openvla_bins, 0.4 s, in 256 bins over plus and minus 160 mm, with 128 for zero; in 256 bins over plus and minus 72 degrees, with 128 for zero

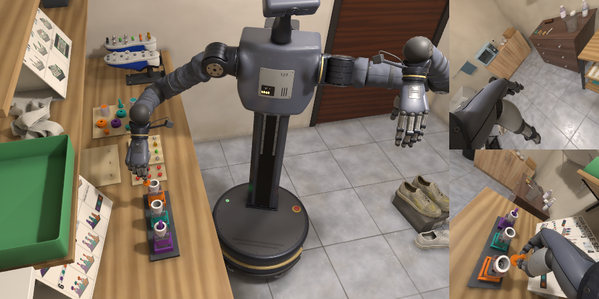R -280 95 1388, -1 77 64, -2 64 -77, 1, tips 15 34 124, 16 56 125, 7 45 62, -10 43 56, -22 42 51. L 492 -59 1123, -1 74 68, 15 -67 73, 96, tips 15 12 123, 21 -106 124, 4 -106 125, -13 -107 122, -28 -104 102. Base. Camera 1184, 1 -74 -68

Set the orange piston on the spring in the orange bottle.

141 124 138 128 128 128 0 128 128 128 128 128 128 128 128 128 128 128 128 128 128 128 128 128 128 128 128 128 255 128 128 128 128 128 128 128 128 128 128 128 128 128 128 128 128 128 128
